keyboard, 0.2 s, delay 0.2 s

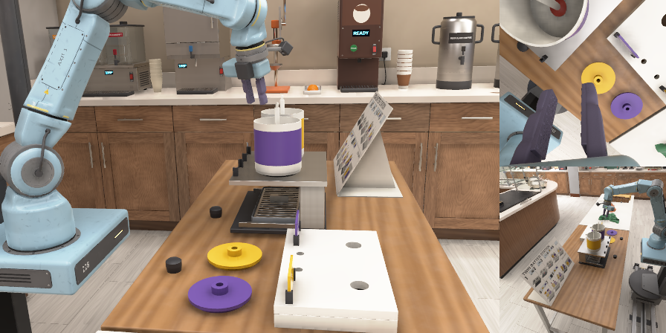R 21 137 1066, 18 96 20, 75 0 -66, 26. Base. Camera 477, -1 26 96, 100 3 0

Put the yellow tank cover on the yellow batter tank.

> a8 f39 s16 e1
